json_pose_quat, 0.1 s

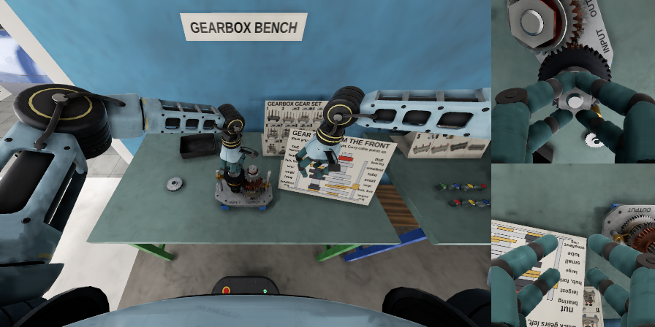R 438 -207 310, 0 0 -100, 0 100 0, 26, tips 19 -21 131, 19 21 131, -19 21 131, -19 -21 131. L 504 43 228, 0 0 -100, -90 43 0, 0, tips 20 8 127, 19 -4 128, -19 -8 127, -19 10 128. Base. Head 0 52. Camera 131 -2 728, 62 0 -79, 0 -100 0
{"right": {"position": [0.438, -0.207, 0.310], "rotation": [0.001, 0.000, -1.000, -0.001], "gripper": 0.026, "thumb": [0.019, -0.021, 0.131], "index": [0.019, 0.021, 0.131], "middle": [-0.019, 0.021, 0.131], "ring": [-0.019, -0.021, 0.131]}, "left": {"position": [0.504, 0.043, 0.228], "rotation": [0.001, -0.532, 0.846, 0.000], "gripper": 0.000, "thumb": [0.020, 0.008, 0.127], "index": [0.019, -0.004, 0.128], "middle": [-0.019, -0.008, 0.127], "ring": [-0.019, 0.010, 0.128]}, "base": [0.000, 0.000, 0.000], "head": [0.001, 0.899]}

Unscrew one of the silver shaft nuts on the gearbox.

{"right": {"position": [0.437, -0.207, 0.310], "rotation": [0.001, 0.000, -1.000, 0.000], "thumb": [0.019, -0.022, 0.131], "index": [0.019, 0.022, 0.130], "middle": [-0.019, 0.022, 0.130], "ring": [-0.019, -0.022, 0.130]}, "left": {"position": [0.503, 0.044, 0.227], "rotation": [0.001, -0.681, 0.732, 0.001], "thumb": [0.018, -0.004, 0.121], "index": [0.019, 0.022, 0.112], "middle": [-0.019, 0.013, 0.115], "ring": [-0.019, -0.013, 0.115]}}
